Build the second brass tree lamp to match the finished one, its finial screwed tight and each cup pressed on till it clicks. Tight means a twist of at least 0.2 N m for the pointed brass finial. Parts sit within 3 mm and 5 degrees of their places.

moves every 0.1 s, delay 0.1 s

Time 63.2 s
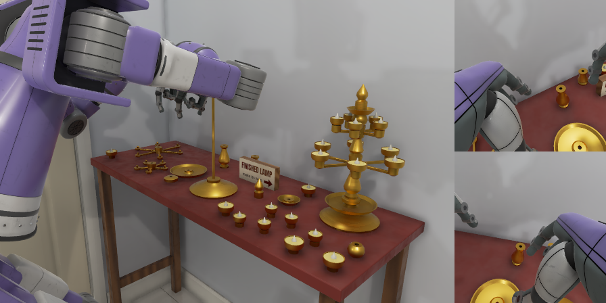C516 R471552534484594531587498549033t515513624i521582625m505540564r490538559e506521452 L456551558520596478422502437049t503494622i522399626m506460564r490462559e377557529

R505482489500498500500 L504481488500499499500e506492508
R506482489500498500500 L504481488500498499500e500488511
R506482489 L504481488e498484514
R506482490500499500500 L505482489501499500500e498482514
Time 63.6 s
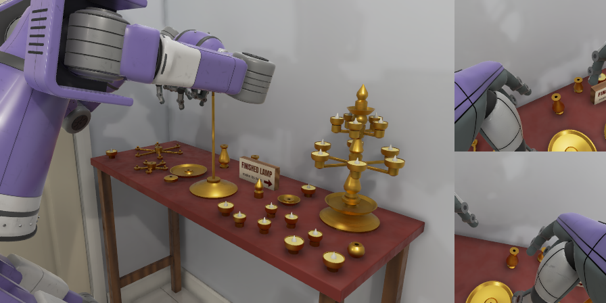C516 R473544530483593532586498551033t515513624i521582625m505540564r490538559e510517448 L457543552521595479424503435049t503494622i522399626m506460564r490462559e379553532

R507482490500498500500 L506482489501499500500e499481514
R508482489501498499500 L506482488500499500500e500481514
R508483489 L507483488500498500500e502481513
R508483490500498500500 L507482488e503481513
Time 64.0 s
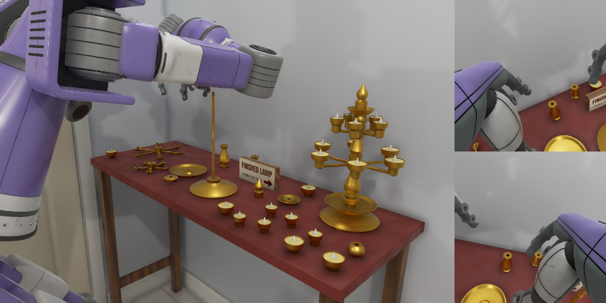C516 R477536525483593532585497553033t515513624i521582625m505540564r490538559e514513444 L460535548521596480425503434049t503494622i522399626m506460564r490462559e379545539

R509483489500498500500 L508482488500499499500e504480512
R510485489500499500500 L508484488500499499500e505481511
R511485489501499500500 L509484488501498499500e508480510
R511486488501498500500 L510485487e511480509
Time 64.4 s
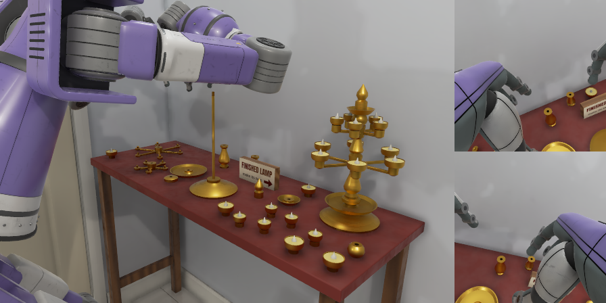C516 R481529520483593532583496555033t515513624i521582625m505540564r490538559e517510439 L463528542522596482426504432049t503494622i522399626m506460564r490462559e381537544

R512486488 L511486487500499500500e509480509
R512488487500499500500 L511487486500499500500e511480508
R513489486500498500500 L512489486500498499500e512482506
R513492485 L512492484e513484504
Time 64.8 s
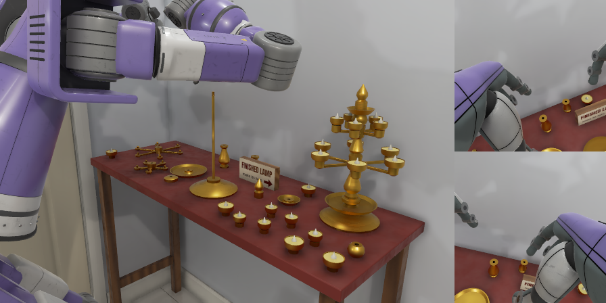C516 R486523514482593533582496557033t515513624i521582625m505540564r490538559e521507431 L469522536523596483428505430049t503494622i522399626m506460564r490462559e387526548

R514495484501498500500 L512495482501499500500e512484504
R513500484 L511499482501498500500e512486503
R513503482500498499500 L511502481e513491501
R512505482500498499500 L511504481500499499500e513494500
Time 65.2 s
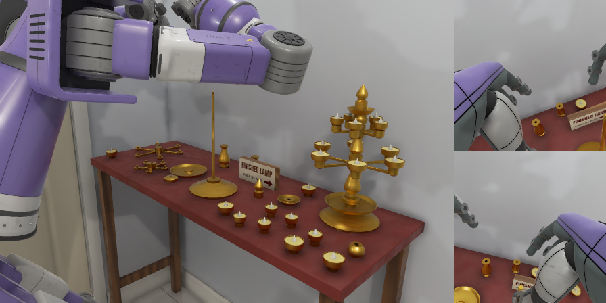C516 R491522508481592533581495559033t515513624i521582625m505540564r490538559e523508423 L473520529524596485430506429049t503494622i522399626m506460564r490462559e391521549

R512505482 L511505481501498499500e513492500
R512506483501499500500 L511506481e515493499
R510508486501498500500 L509507484500499500500
R508510489 L507510488
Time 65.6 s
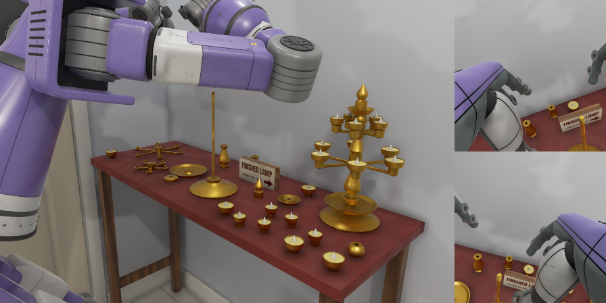C516 R497525500482592534579494561033t515513624i521582625m505540564r490538559e525510412 L478523521525596486432507427049t503494622i522399626m506460564r490462559e397518549

R504508494 L504508493
R501504497
hold
hold
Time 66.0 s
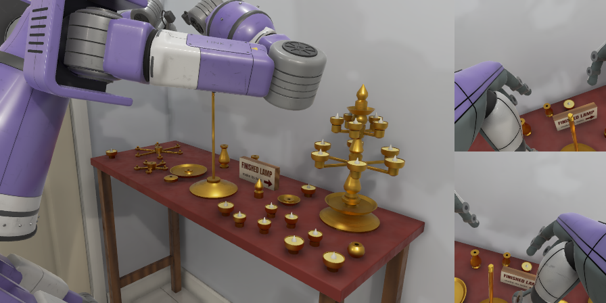C516 R498527498481592534579493561033t515513624i521582625m505540564r490538559e526512406 L479525518525596486432507427049t503494622i522399626m506460564r490462559e400520548

Lt501502501i500497499
Lt508494502
Lt510493502i500499500
Lt509493501
Lt505497500
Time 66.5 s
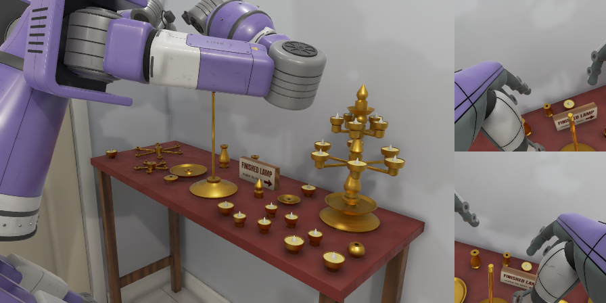C516 R498527498481592534579494561033t515513624i521582625m505540564r490538559e526512406 L479525518525596486432507427045t511489624i522398625m506460564r490462559e400520548

Li500502500
hold
Li500503501
Li500506501
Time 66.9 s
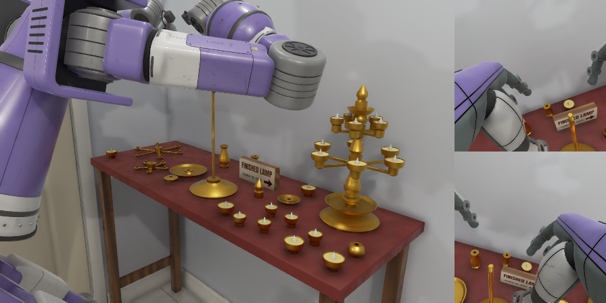C516 R498527498481592534579494561033t515513624i521582625m505540564r490538559e526512406 L479525518525596486432507427042t515487624i521400626m506460564r490462559e400520548

hold
Li500501500
Li500503500
hold
Li500499499
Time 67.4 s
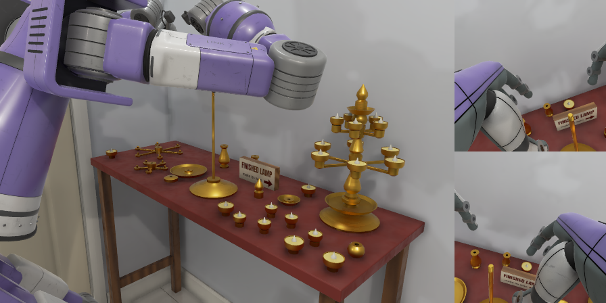C516 R498527498481592534579494561033t515513624i521582625m505540564r490538559e526512406 L479525518525596486432507427039t515487624i521406627m506460564r490462559e400520548

Li500503500
Li500504500
Li500506500
Li500505500
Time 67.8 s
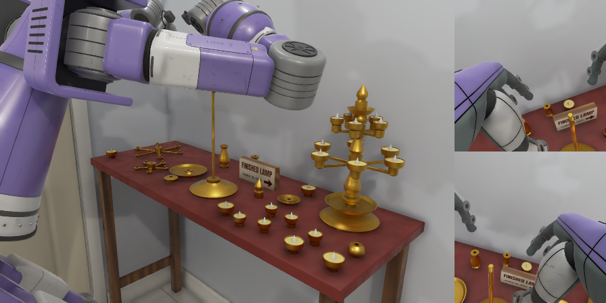C516 R498527498481592534579494561033t515513624i521582625m505540564r490538559e526512406 L479525518525596486432507427037t515487624i521410627m506460564r490462559e400520548

Li500504499
Li500504499
Li500503499
hold
Li500501500
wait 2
L502505510500501500500
L505512522500502500500
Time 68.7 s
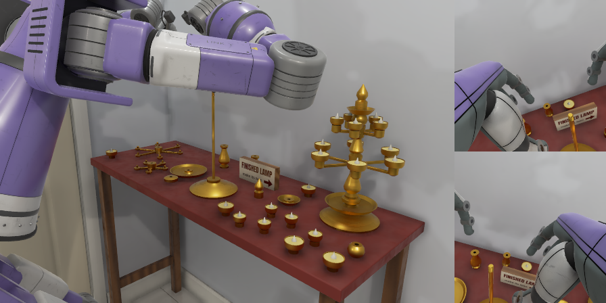C516 R498527498481592534579494561033t515513624i521582625m505540564r490538559e526512406 L479526519525596486432507427034t514487624i521417625m506460564r490462559e399520548

L506520533499503501500
R500500501 L506525538498504501500
R497500504502500497500 L504531540498504500500
R493499507505501493500 L502535540498505500500
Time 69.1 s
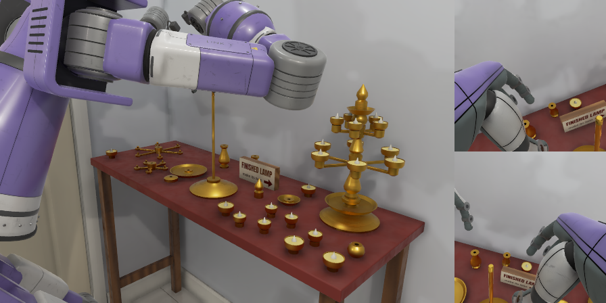C516 R498527498481592534579494561033t515513624i521582625m505540564r490538559e526512406 L482533531523596483428505430034t514487624i521417625m506460564r490462559e391524549

R489499511507502490500 L498539537498505500500
R486499514509502487500 L494542533499504500500
R484498516510502485500 L491544529499504500500e475508496
R483497518511502484500 L487546526498505500500
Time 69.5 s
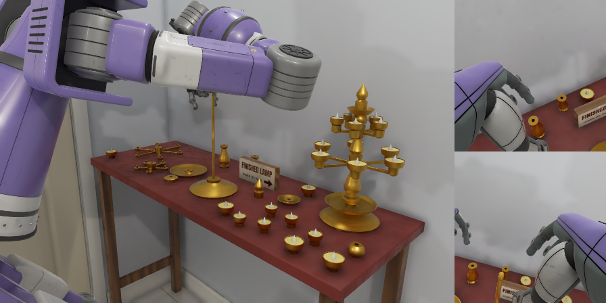C516 R494526504498589545577473557033t515513624i521582625m505540564r490538559e524514416 L480552548520596479423502436034t514487624i521417625m506460564r490462559e378530547

R482496520511503485500 L484545522498505500500
R481496521510503485500e488502539 L481546519499504501500
R481498521510503484500e487500538 L477545516499504501500
R482504520510504484500e485503536 L474544512498505501500
